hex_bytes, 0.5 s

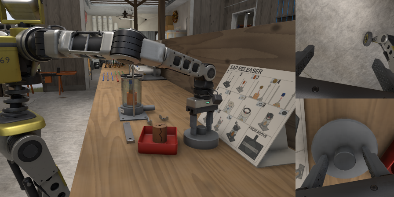R 193 293 745, 0 100 0, -86 0 -51, 64. L -790 90 1381, 0 100 0, 70 0 -71, 110. Base. Camera 342, 0 23 97, 100 1 0

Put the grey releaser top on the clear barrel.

7FA7FE731800800800C4F800800800800800800000800800800
